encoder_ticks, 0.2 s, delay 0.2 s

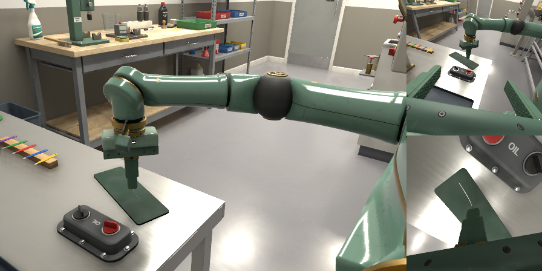R joints 99 2 -87 47 -127 110 -136, 627 -41 910, -2 2 -100, 57 82 0, 0. L joints 34 61 18 105 -86 102 -75, 453 336 1144, 34 -89 -31, -94 -33 -8, 110. Torso joints 252. Camera 138 364 1312, 54 -73 -41, -79 -61 5
3176,2074,1053,2579,598,3299,499,0,2435,2747,2257,3245,1068,3211,1195,110,252

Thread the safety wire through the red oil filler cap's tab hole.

3189,2066,1080,2634,567,3344,838,0,2434,2747,2257,3245,1067,3211,1194,110,252
